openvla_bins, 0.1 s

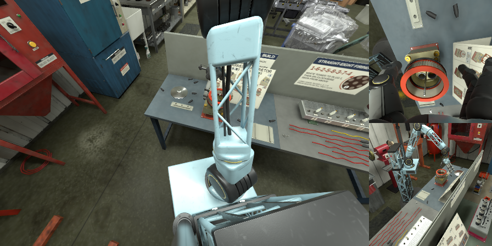R 180 -236 860, 1 54 84, 49 -73 47, 143, tips 0 -84 176, 30 125 157, 0 82 178, -30 124 157. Base. Camera 1615, 0 -55 -83

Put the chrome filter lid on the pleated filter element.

115 123 139 128 128 130 211 128 129 128 128 128 128 128 125 128 128 128 128 128 128 128
